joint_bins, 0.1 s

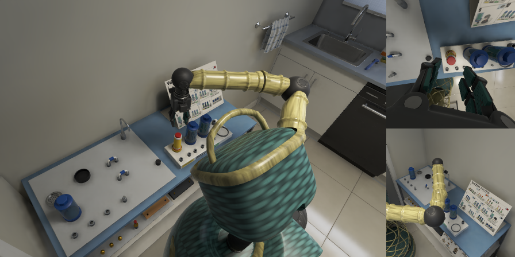R joints 111 47 83 118 106 92 80, 625 -142 261, 0 -1 -100, -17 -99 1, 52. Torso joints 553. Camera -1 203 986, 56 -39 -73, -46 -88 11

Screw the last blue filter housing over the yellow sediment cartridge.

128 120 129 128 129 126 122 117 128
